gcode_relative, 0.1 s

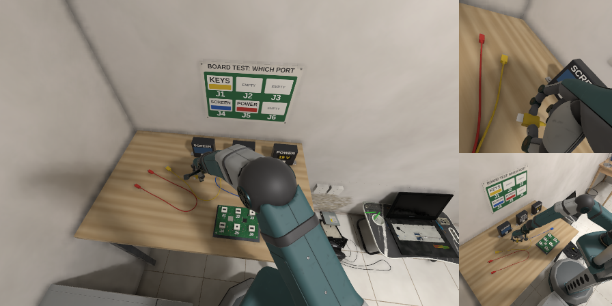R 284 617 44, -15 -1 -99, 53 84 -9, 4, tips 17 33 107, 26 58 109, 7 44 63. Base. Head 38 51. Camera 0 220 783, 50 39 -77, 61 -79 0

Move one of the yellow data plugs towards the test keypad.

G91 G1 X4.5 Y-19.4 Z0.8 A-4.3 B-1.2 C5.1 S0.0
M100 (thumb) 1.6 0.8 -0.2
